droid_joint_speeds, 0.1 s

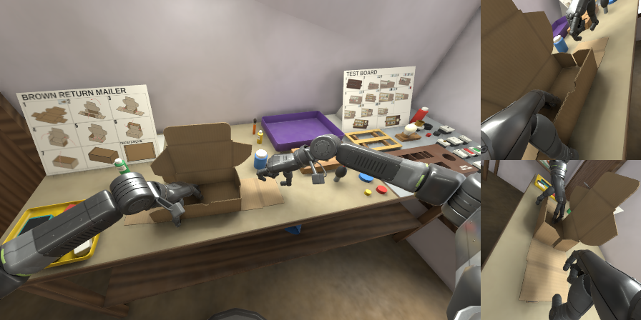R joints 70 63 -76 100 101 -47 -40, 487 -236 40, 9 6 -99, 42 90 9, 31, tips 15 15 108, 16 79 109, 6 44 74, -10 40 66, -22 39 60. L joints 59 38 -67 111 52 -64 28, 457 58 19, -5 -5 -100, -76 65 1, 96, tips 15 7 123, 21 -105 124, 4 -106 125, -13 -106 122, -28 -104 102. Torso joints 249. Base. Camera 112 -21 541, 71 -18 -69, -23 -97 2

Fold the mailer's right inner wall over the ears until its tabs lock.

[0.00, 0.00, 0.00, 0.00, 0.00, 0.00, 0.00, 0.67, 0.000, 0.000, 0.000, 0.000, 0.000, 0.000, 0.000, 0.000, 0.000, 0.000, 0.000, 0.000, 0.000, 0.000, 0.000, 0.00, 0.00, 0.00, 0.00, 0.00, 0.00, 0.00, 0.14, 0.000, 0.000, 0.000, 0.000, 0.000, 0.000, 0.000, 0.000, 0.000, 0.000, 0.000, 0.000, 0.000, 0.000, 0.000, 0.000, 0.000, 0.000, 0.00]
